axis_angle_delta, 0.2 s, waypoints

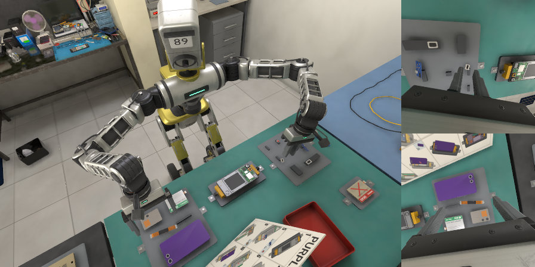R 507 -348 134, 35 2 -94, 4 -100 0, 110. L 496 198 67, 3 -21 -98, -17 -96 20, 23. Base. Camera 766 -285 763, -59 25 -76, 47 88 -7

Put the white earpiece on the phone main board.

right position: 0.0 0.0 0.0
left position: 0.0 -0.1 -0.8; rotation: -0.08 -0.95 0.32 0.8
base: 0.0 0.0 0.0
